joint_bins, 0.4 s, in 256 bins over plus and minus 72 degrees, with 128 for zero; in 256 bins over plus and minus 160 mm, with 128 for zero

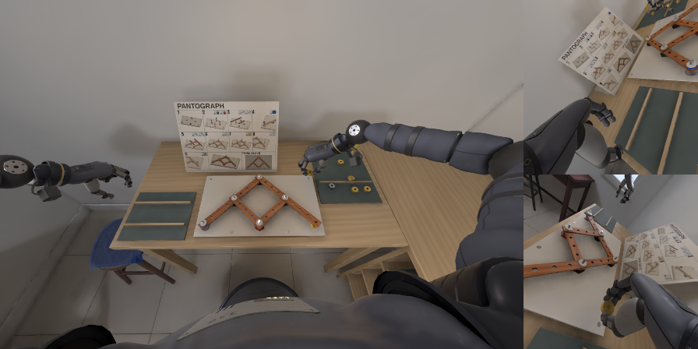R joints 83 61 -105 92 120 -45 -61, 516 -263 101, 0 0 -100, 28 96 0, 17, tips 15 31 124, 24 63 125, 6 63 125, -10 42 56, -22 42 51. L joints 97 81 -114 95 115 -42 -43, 502 413 152, 0 0 -100, -74 68 0, 41, tips 15 -19 124, 24 -75 125, 6 -75 125, -10 -40 65, -21 -39 59. Torso joints 739. Base. Head -9 53. Camera 124 -11 642, 60 -9 -80, -15 -99 0

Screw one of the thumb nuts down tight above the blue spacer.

126 113 131 136 121 123 129 6 128 128 128 128 128 128 128 128 128 128 128 128 128 128 128 128 128 128 128 128 128 128 110 128 128 128 128 128 128 128 128 128 128 128 128 128 128 128 127 128 128 128 128 128
